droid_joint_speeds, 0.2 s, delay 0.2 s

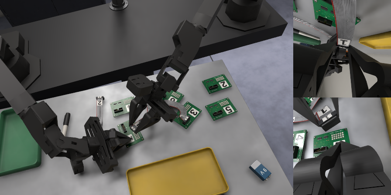R joints 25 39 82 55 60 75, 476 -113 17, -15 72 -68, 98 19 -2, 0. L joints 50 42 69 35 21 -45, 464 -83 65, 34 -73 -60, 92 39 4, 24. Camera 762 -80 630, -55 8 -83, 27 96 -9

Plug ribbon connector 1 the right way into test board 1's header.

[0.00, 0.00, 0.00, 0.00, 0.00, 0.00, 1.00, -0.05, 0.24, -0.41, 0.34, 0.63, -0.59, 0.79]
